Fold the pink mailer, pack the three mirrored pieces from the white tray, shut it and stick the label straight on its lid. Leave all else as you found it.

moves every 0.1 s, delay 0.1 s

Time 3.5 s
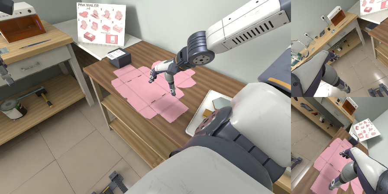C546 R519596357500600500427500569096t515488623i521606624m504606625r487607622l472604602e586492307 L400561333500600500573500431096t515512623i521394624m504394625r487393622l472396602e391545243 E453546

hold
R500498500e500498500 L500498500
R500492500e500492500 L500492500e500492500
R500485500e500485500 L500485500e500485500
R500479500e496476498 L500479500e500480500
R500473500e481463494 L500474500e501477501
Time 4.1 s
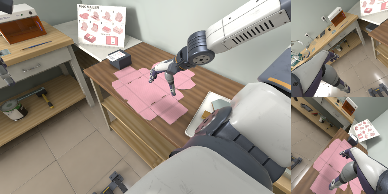C546 R518596357500600500427500569096t515488623i521606624m504606625r487607622l472604602e585492306 L400561333500600500573500431096t515512623i521394624m504394625r487393622l472396602e391546243 E453546

R500475500e486467496 L500475500e501477501
R500477500e492473498 L500477499e500478500
R500480500e499479500 L500480500e500480499
R501480501e501480500 L501480501e500479500
R501481500e503482501 L500481500e500480500
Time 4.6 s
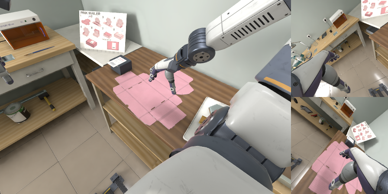C546 R518594357500600500427500569096t515488623i521606624m504606625r487607622l472604602e580488305 L400559333500600500573500431096t515512623i521394624m504394625r487393622l472396602e391545243 E453546

R500480500e502481501 L500480500e500480500
R499480500e501480501 L499480500e500480500
R500480500e502481501 L500481500e500480500
R500482500e512489503 L500483500e499481499
R500488500e519498506 L500488500e499485499
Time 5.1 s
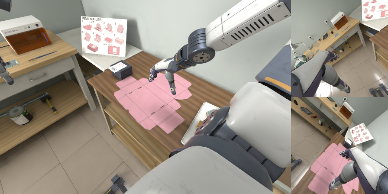C546 R519595357500600500427500569096t515488623i521606624m504606625r487607622l472604602e581488305 L400560333500600500573500431096t515512623i521394624m504394625r487393622l472396602e391545243 E453546

Re512502505 L501495500
hold
L499500500
R499499500
hold
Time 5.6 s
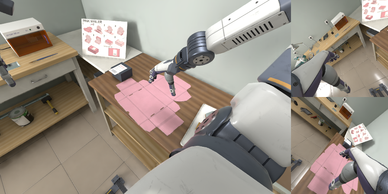C546 R519596357500600500427500569096t515488623i521606624m504606625r487607622l472604602e586491307 L400561332500600500573500431096t515512623i521394624m504394625r487393622l472396602e391545243 E453546

hold
B502500495
B505500487
B509500479
B512500471
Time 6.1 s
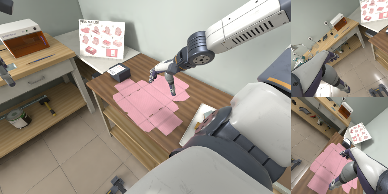C546 R518596357500600500427500569096t515488623i521606624m504606625r487607622l472604602e585491307 L400561333500600500573500431096t515512623i521394624m504394625r487393622l472396602e390545242 E453546

B515501463
B519501455
B522501448
B525503441
B528505436
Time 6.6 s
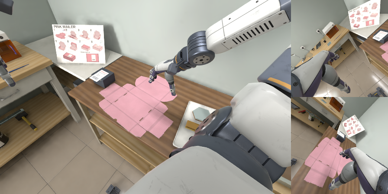C546 R518596357500600500427500569096t515488623i521606624m504606625r487607622l472604602e584491308 L400561333500600500573500431096t515512623i521394624m504394625r487393622l472396602e391545240 E453546

B531507431
B533509426
B534511423
R500500500 B535513420
B535516419
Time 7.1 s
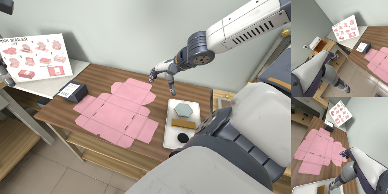C546 R519596357500600500427500569096t515488623i521606624m504606625r487607622l472604602e585491308 L400561332500600500573500431096t515512623i521394624m504394625r487393622l472396602e392545239 E453546

B535519417
B534520418
B532522418
B530524419
B527525423
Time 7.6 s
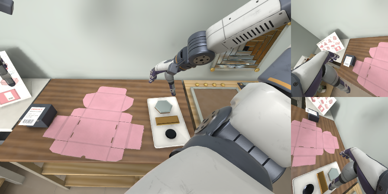C546 R519596357500600500427500569096t515488623i521606624m504606625r487607622l472604602e585491309 L400561332500600500573500431096t515512623i521394624m504394625r487393622l472396602e392545240 E453546

B524525425
B521524429
B518523434
B515522439
B512520445
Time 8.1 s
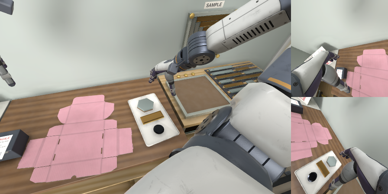C546 R519596357500600500427500569096t515488623i521606624m504606625r487607622l472604602e585491309 L400561332500600500573500431096t515512623i521394624m504394625r487393622l472396602e392545241 E453546

B509517452
B507515459
B506512467
B504509475
B502507483
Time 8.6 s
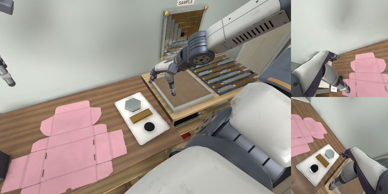C546 R519596357500600500427500569096t515488623i521606624m504606625r487607622l472604602e585491306 L400561332500600500573500431096t515512623i521394624m504394625r487393622l472396602e391545243 E453546

B502503492
hold
hold
hold
hold
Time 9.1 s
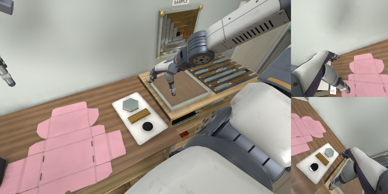C546 R519596357500600500427500569096t515488623i521606624m504606625r487607622l472604602e585491306 L400561332500600500573500431096t515512623i521394624m504394625r487393622l472396602e391545243 E453546

hold
hold
hold
hold
hold
E503501
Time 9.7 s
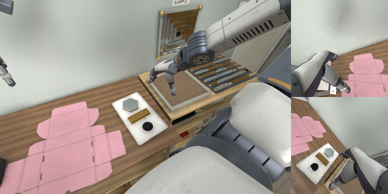C546 R519596357500600500427500569096t515488623i521606624m504606625r487607622l472604602e585491306 L400561332500600500573500431096t515512623i521394624m504394625r487393622l472396602e390545243 E453546

E520504
E550509
E585514
E612519
E625522
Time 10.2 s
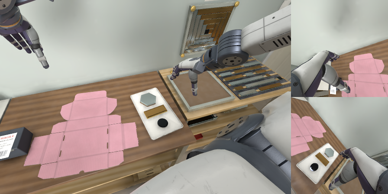C549 R547595350500600500445500584096t515488623i521606624m504606625r487607622l472604602e600490286 L426560354500600500555500416096t515512623i521394624m504394625r487393622l472396602e396544269 E467549

E622521
E602518
E569512
hold
hold
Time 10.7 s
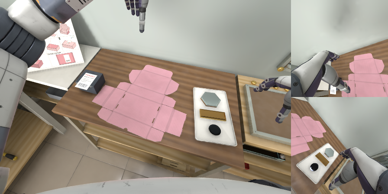C554 R602593310500600500497500600096t515488623i521606624m504606625r487607622l472604602e614489227 L501558376500600500503500400096t515512623i521394624m504394625r487393622l472396602e431542319 E498554

hold
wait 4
Lm500503500
Li498500500m500520498r500513502l500503502
Li496500500m500547483r500540494l502524507
Li495500500m502556459r502561468l506556494
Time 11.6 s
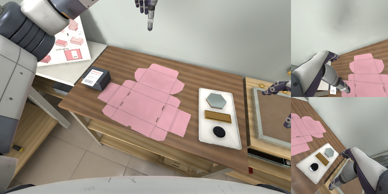C555 R605593307500600500500500600096t515488623i521606624m504606625r487607622l472604602e614489224 L505558376500600500500500400096t515512623i521394624m504400625r488396622l472396603e434542322 E500555

Lm502540454r503552450l507561465
Li498500500m502516467r502525454l504539454
Lr501505474l502510464
Lm500501495l500500488
Lm500500498l501500498
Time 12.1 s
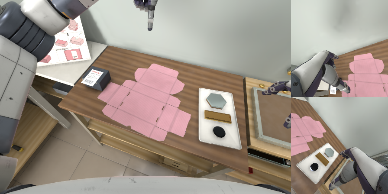C555 R605593307500600500500500600096t515488623i521606624m504606625r487607622l472604602e614489224 L505558376500600500500500400072t515512623i516395624m506456576r490460570l478462565e434542322 E500555

Rm500497500 Lm500500499r500500498l501500498
Ri498500500m500480498r500487501l500497502 Ll500499497
Ri496500500m501453483r500460494l502476507 Ll500499497
Ri495500500m502444459r502439468l506444494
Rm502460454r503449451l507439465
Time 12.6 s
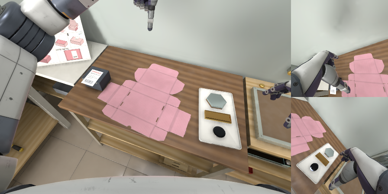C555 R605593307500600500500500600079t515488623i517606624m505560608r487565614l474577609e614489224 L505558376500600500500500400072t515512623i516394624m506456574r490460566l479461560e434542322 E500555

Ri498500500m501484467r502475452l504461454
Rm501497486r501495473l502490464
Rl500500488
Rl501500498
Rm500500499l501500498e505505496
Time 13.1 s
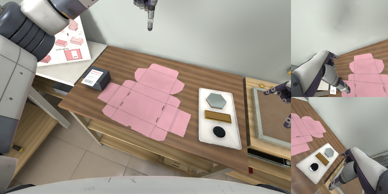C555 R605593307500600500500500600072t515488623i516605624m506544575r490540567l478538563e614489224 L505558376500600500500500400072t515512623i516394624m506456574r490460566l479461560e434542322 E500555

Rl501500498e512514489
Re516521484
R501500500l500500499e517524483 L501500500
Re517526484
Re517527485
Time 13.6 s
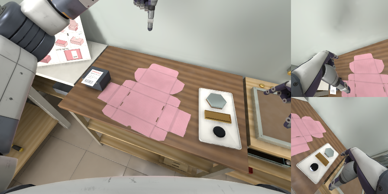C555 R605593307500600500500500600072t515488623i516605624m506544574r490540566l479538561e620496218 L505558376500600500500500400072t515512623i516394624m506456574r490460566l479461560e434542322 E500555

R499502502t500504501i500496501l500501499e517528489 L499502499500501500500
R491511513498503500500t500512501i500489501e525533512 L499517492503509503500
R482521527497507501500t500511501i500488501e535545537 L499535484507518505500
R478527537497510501500t500512499i499486495 L498545482509523506500
R478528539497510501500t500510494i500487488 L497547481509524507500
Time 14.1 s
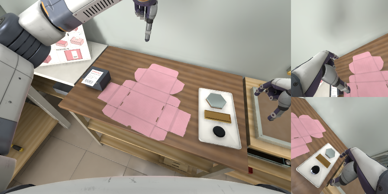C554 R600599315499600497506503600055t515499624i516593625m506544574r490540566l479539560e633514222 L505568372495600507482507402072t515512623i516394624m506456574r490460566l479461560e429547322 E500555

R479526534498509501500t500512487i501487483 L497543481508522507500
R481524530498509501500t500512484i500496492 L498539480507521506500
R481524530498509500500t500505491i500497494e497604543 L498539480507521505500
R479526533497509500500i499500499e483594546 L498542480508522506500e475520488
R475528537497509501500t500504500i501494498m500500499r500500499l500500499 L497546480508523506500e476519486
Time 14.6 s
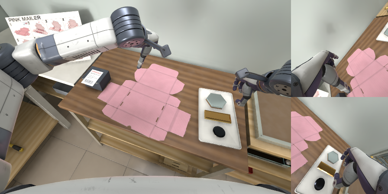C554 R589613333496600493524508597032t516514609i516579610m506544574r490540566l479539560e642560247 L503590363490596526444516419072t515512623i516394624m506456574r490460566l479461560e414561317 E500555

R475529537496509501500t500502497i500499498m500499500r500500499l501500500 L495546480508524506500
R475528535497508500500t500505500i501495499m500500499r500500499l500500499 L495546479509524506500
R476527535497509500500t500500498i500502499m500500501r500500501l500500501 L496545478509524507500
R477527535497509500500t500499499 L497545479509523507500
R478528536497509501500 L497546480508523506500e484513485
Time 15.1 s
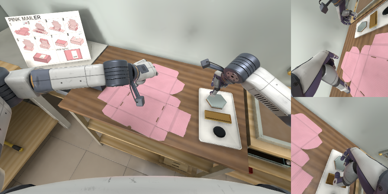C555 R577628352492599487540515591027t516518608i516576608m506544574r490540566l478539559e626591270 L502614352494589545413517454072t515512623i516394624m506456574r490460566l479461560e402572308 E500555

R477529536498509501500 L496547480508524506500e485510486
R477528536498510501500 L495546480509524507500e488508488
R477528536498510501500 L495546479509524507500
R478527536497509501500 L496546479508523506500
R478528536497509501500 L496546480508523506500
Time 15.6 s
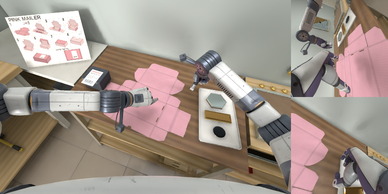C555 R563644373487598483556522580029t516516607i516578607m506544575r490540566l478539560e601602291 L500641340508580560400508503072t515512623i516394624m506456574r490460566l479461560e395579300 E500555

R478528536498510501500 L496546480509524507500
R483522527499508500500 L496535485507519505500
R492510513 L498517492
L500503498500502501500
R502499500
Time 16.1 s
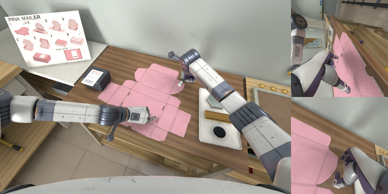C555 R556653383484597481564524573029t516516607i516578607m506544575r490540566l478539560e587602299 L499656334519575564404500529072t515512623i516394624m506456574r490460566l479461560e395582299 E500555

hold
hold
L500507501
L500514501
L501516500
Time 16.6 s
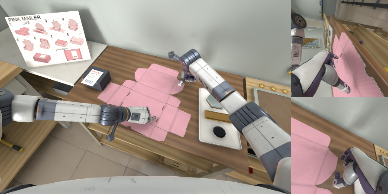C555 R556653384484597482564524573029t516516607i516578607m506544575r490540566l478539560e587602299 L499657334518575564404499529072t515512623i516394624m506456574r490460566l479461560e396582299 E500555

L500513500
L500510500
L500506501
L500505500
hold
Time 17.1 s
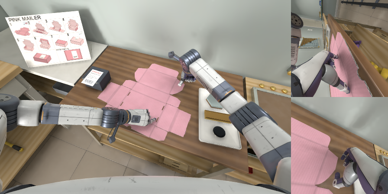C554 R556653384484597482564524573029t516516607i516578607m506544575r490540566l478539560e587602300 L499662335519575564404500529073t514513623i514394623m506456574r490460566l479461560e397586298 E500555

hold
L500507501t503499500i503500500
L500509501t503499501
L499509502t504498501i504500501
L499509502t505497502i505500501
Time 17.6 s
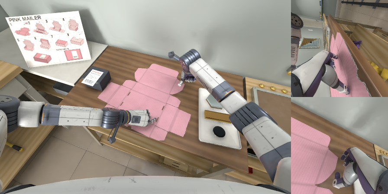C554 R556653384484597482564524574029t516516607i516578607m506544575r490540566l478539560e587602300 L500663335519574564404500529074t512514622i512394623m506456574r490460566l479461560e397587298 E500555

Li506501501
Lt507496502i507501501
L500508501
L501508496t508496502i508501501
L502508490t508496502
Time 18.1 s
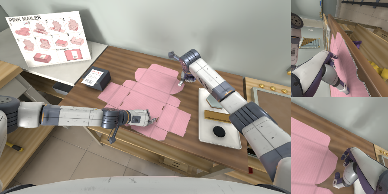C554 R556653384484597482564524573029t516516607i516578607m506544575r490540566l478539560e587602300 L500662335519574564404500529074t512514622i512394623m506456574r490460566l479461560e397587298 E500555

L504509482t509495502i509501501
L505508476
L505508474t511494502i509501501
L504508476t511494503i509503502
L502508481t512494502i509505502
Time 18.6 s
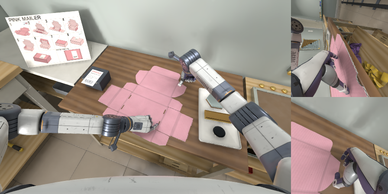C554 R556653384484597482564524573029t516516607i516578607m506544575r490540566l478539560e587602300 L502662326519574565404500529073t512514622i514395623m506456574r490460566l479461560e396592294 E500555

L500509488i509506503
L498509494t512494503i509507503
L496509498i509508503
L495509499t512493503i509509503
L495510499i508510503
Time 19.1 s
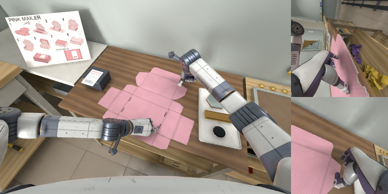C554 R556653384484597482564524573029t516516607i516578607m506544575r490540566l478539560e586602300 L503662323520574565404500529072t514513623i515396624m506456574r490460566l479461560e395594292 E500555

Li507511503
Lt511493502i507512503
Li507513503
hold
Lt511492502
hold
Lt511491503
hold
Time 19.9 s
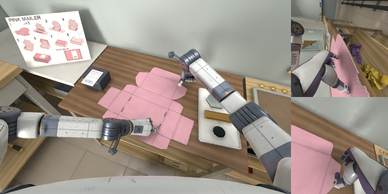C554 R556653384484597482564524573029t516516607i516578607m506544575r490540566l478539560e586602300 L503662323520574565404500529072t515514622i516397624m506456574r490460566l479461560e395593293 E500555

hold
Lt511491503
Li506512504
hold
hold
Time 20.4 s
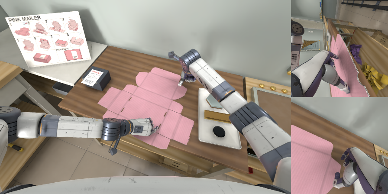C554 R556653384484597482564524573029t516516607i516578607m506544575r490540566l478539560e586602300 L502662323520574565404500529071t515512623i516397624m506456574r490460566l479461560e395593292 E500555

L496511500i506512503
hold
hold
Lt511491502
hold
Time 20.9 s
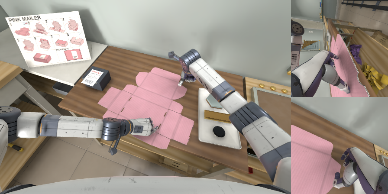C554 R556653384484597482564524573029t516516607i516578607m506544575r490540566l478539560e586602300 L503662323520574565404500529071t515513623i516397624m506456574r490460566l479461560e395593293 E500555

hold
hold
Lt511490503
hold
hold
Lt511489503
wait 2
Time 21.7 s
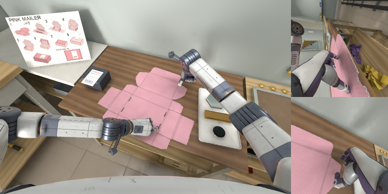C554 R556653384484597482564524573029t516516607i516578607m506544575r490540566l478539560e586602300 L503662323519574565404500529071t515513623i515397624m506456574r490460566l479461560e395593293 E500555

hold
Li505512503
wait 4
Lt510489503
hold
hold
hold
Lt510488503
R500508503
R500525507
R499535508
R498526503
R497512497
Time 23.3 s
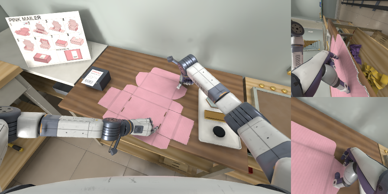C554 R556663386484597482563524573029t516516607i516578607m506544575r490540566l478539560e582604300 L503662323519574565404500529071t515512623i515397624m506456574r490460566l479461560e395593293 E500555

R497505493e505502496
R497502493
R497501496
R498501498
R498501499
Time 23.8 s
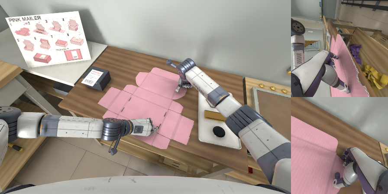C554 R554664383484597482564523574031t516516607i516580608m506544575r490540566l478539560e584605299 L502662323519574565404500529071t515513623i515397624m506456574r490460566l479461560e395593293 E500555

R498500499i500497500
R499497499i500496500
R499496499499500501500i500495499 Lt510489503
R499497500498500501500i500494499 Lt510490503
R498497500497500502500i501493499 Lt509490502
